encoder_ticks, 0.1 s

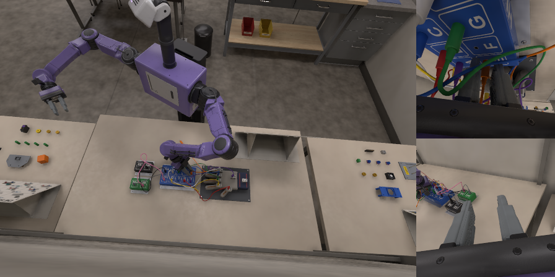R joints 62 93 114 99 147 69 -104, 508 -344 1118, 41 88 -24, 91 -42 0, 34. L joints 105 50 44 129 29 116 -49, 351 316 861, 1 62 -79, -100 2 0, 19. Torso joints 768. Base. Camera 637 546 1960, -43 -21 -88, -53 85 6
2759,3103,3350,3176,3725,2828,864,34,3241,2615,2543,3514,2373,3369,1496,19,768,0,0,2048

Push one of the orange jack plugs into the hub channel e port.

2758,3103,3350,3176,3725,2828,864,34,3248,2609,2548,3519,2381,3378,1494,19,767,0,0,2048
